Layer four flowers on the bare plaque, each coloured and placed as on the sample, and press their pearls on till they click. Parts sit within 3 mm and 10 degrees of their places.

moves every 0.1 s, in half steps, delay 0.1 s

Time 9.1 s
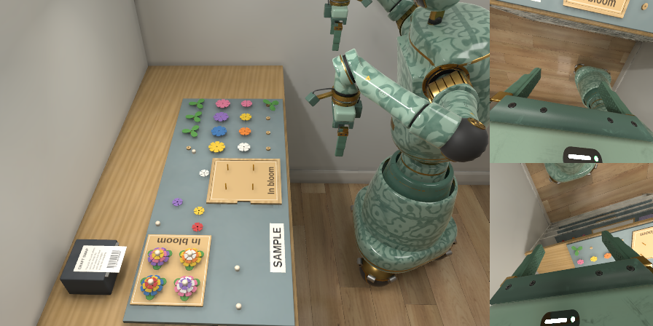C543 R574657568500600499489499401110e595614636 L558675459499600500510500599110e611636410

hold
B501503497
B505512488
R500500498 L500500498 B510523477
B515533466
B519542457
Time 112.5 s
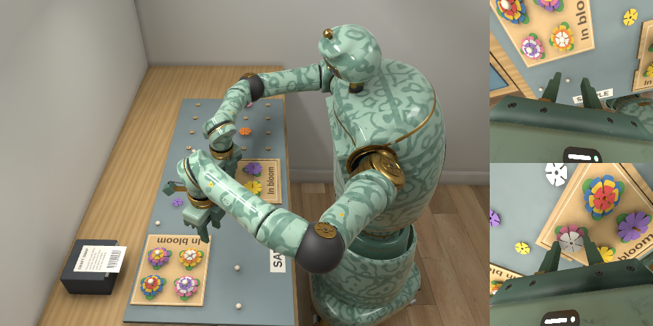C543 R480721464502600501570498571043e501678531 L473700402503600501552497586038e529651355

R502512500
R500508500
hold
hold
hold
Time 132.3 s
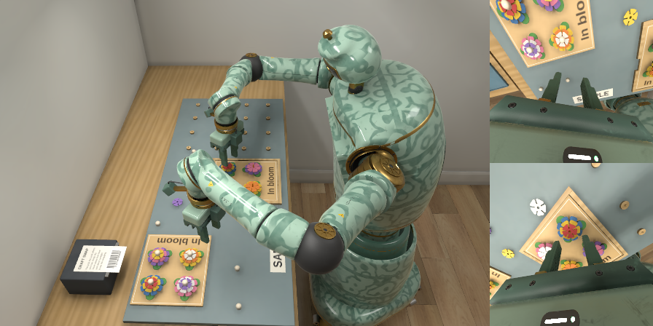C543 R481714484502600499557500582041e502671552 L474700402503600501552497586038e529651355

R428518500500478504500
R442524501500480504500
R458524499500482502500
R474520500500486502500
R486512499500490502500
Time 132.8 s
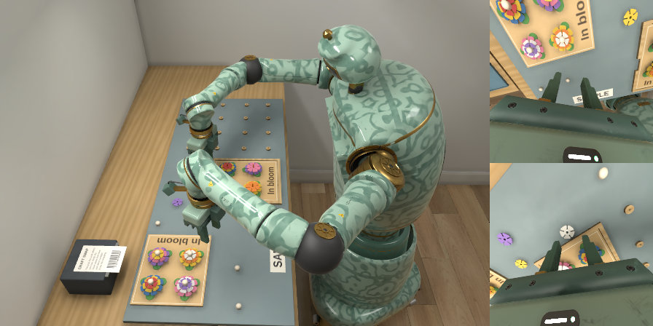C543 R464718484501600500541500591041e501670544 L473700402503600501552497586038e529651355

R494506500
hold
hold
hold
hold
R502508500e500514498
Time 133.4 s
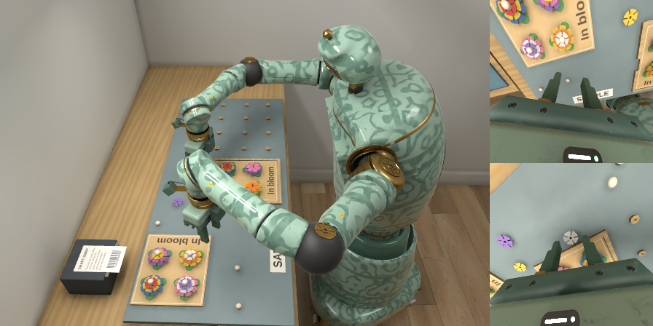C543 R461721483500600500536500593041e501671543 L473700402503600501552497586038e529651355

R502518498
R500520498
R500514498
R502516498
R502518500
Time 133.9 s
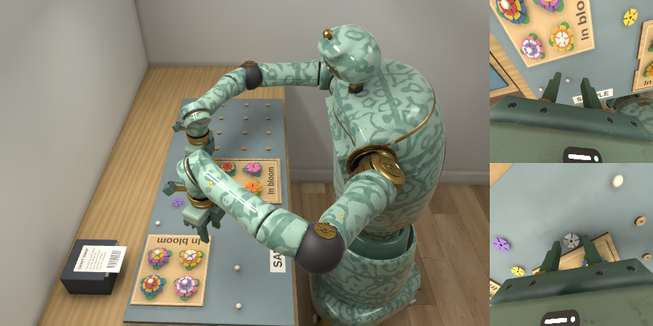C543 R461725483500600500536500593041e501674543 L473700402503600501552497586038e529651355

R502512500
R500506500
hold
hold
R502500500500500502486
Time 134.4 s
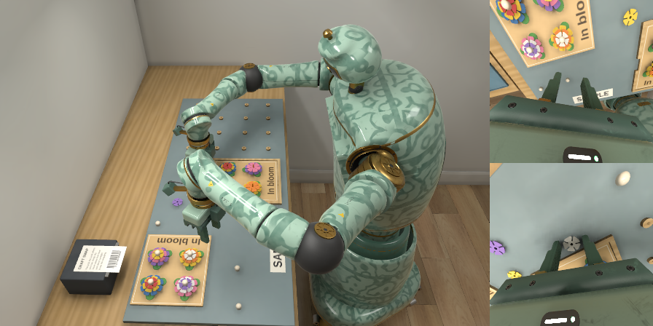C543 R461728483500600500536500593041e501676543 L473700402503600501552497586038e529651355

hold
R502498500500500500500
hold
R500496500
R500484502500500500496
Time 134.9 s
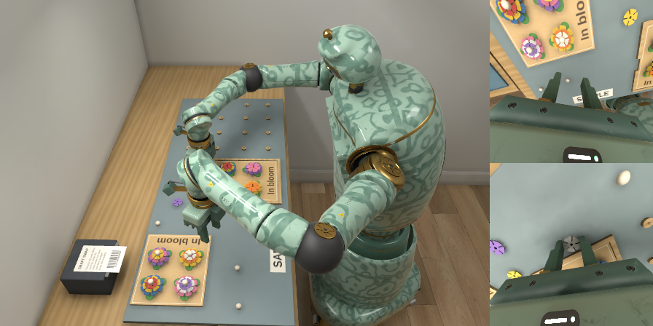C543 R461728483500600500536500593031e501676543 L473700402503600501552497586038e529651355

R506468500
R525448488
R548440474
R569450465
R581470460
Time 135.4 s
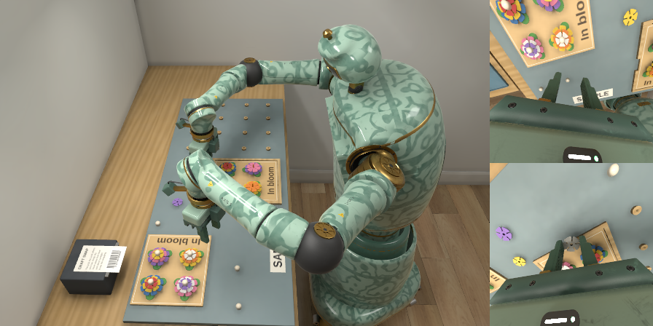C543 R466718480499600500535500593031e501670543 L473700402503600501552497586038e529651355

R587486455
R589496453
R587504457498500498500
R577508462
R564512467
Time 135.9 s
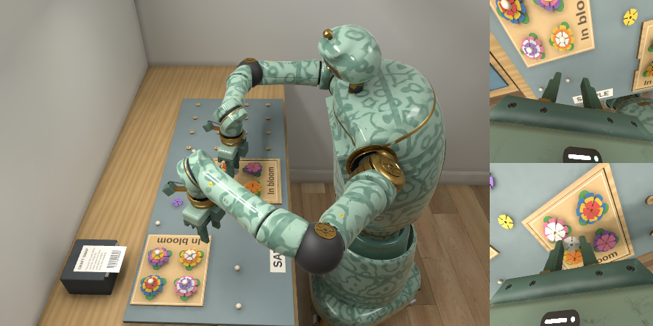C543 R489715469499600500536500593031e501670539 L474700402503600501552497586038e529651355

R550514474e500524478
R533512483
R519510490
hold
hold
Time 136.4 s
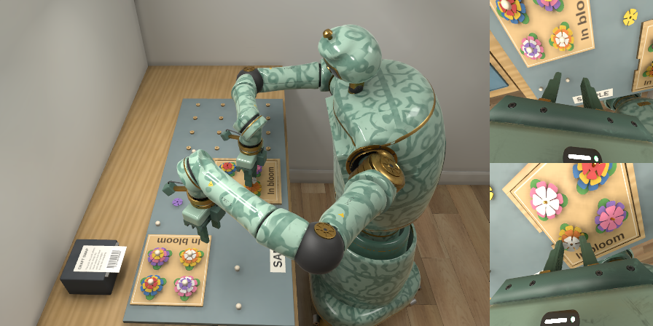C543 R500718463500600499536501593031e501675534 L473700402503600501552497586038e529651355

hold
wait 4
R502502500504500500500
R502506502506502500500
R502508500
R502508500502500500500
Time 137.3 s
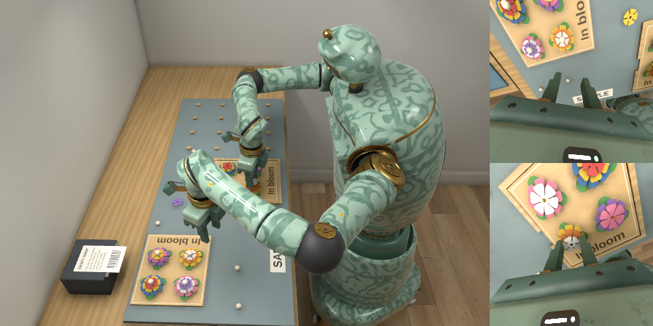C543 R500719463500600502536498593031e501674533 L473700402503600501552497586038e529651355

R502512500
R502516500
R502514500
R500508502
hold
